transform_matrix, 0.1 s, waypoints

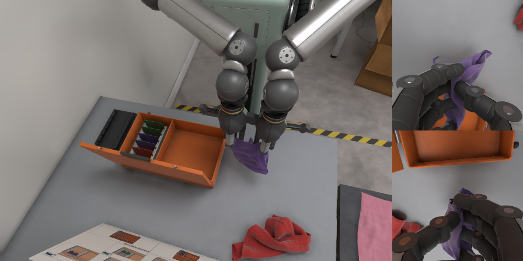R 535 71 203, 0 4 -100, -100 0 0, 0, tips 0 -6 142, 23 5 144, 0 12 146, -23 5 145. L 534 163 201, -1 -4 -100, 100 0 -1, 0, tips 0 5 143, 23 -2 144, 0 -12 148, -23 -4 145. Base. Camera 959 146 896, -51 -23 -83, -29 95 -9
right matrix: -0.003 -1.000 0.003 0.535 -0.999 0.004 0.040 0.071 -0.040 -0.003 -0.999 0.203; gripper: 0.000; thumb: 0.000 -0.006 0.142; index: 0.023 0.005 0.144; middle: 0.000 0.012 0.146; ring: -0.023 0.005 0.145
left matrix: 0.000 1.000 -0.009 0.534 0.999 0.000 -0.037 0.163 -0.037 -0.009 -0.999 0.201; gripper: 0.000; thumb: 0.000 0.005 0.143; index: 0.023 -0.002 0.144; middle: 0.000 -0.012 0.148; ring: -0.023 -0.004 0.145
base: 0.000 0.000 0.000

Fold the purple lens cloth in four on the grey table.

right matrix: -0.005 -1.000 0.013 0.539 -1.000 0.005 0.011 0.079 -0.011 -0.013 -1.000 0.192; thumb: 0.000 0.000 0.140; index: 0.023 0.006 0.144; middle: 0.000 0.006 0.144; ring: -0.023 0.002 0.144
left matrix: 0.000 1.000 -0.008 0.538 1.000 0.000 -0.002 0.171 -0.002 -0.008 -1.000 0.191; thumb: 0.000 -0.002 0.139; middle: 0.000 -0.001 0.143; ring: -0.023 -0.001 0.144
base: 0.000 0.001 0.001
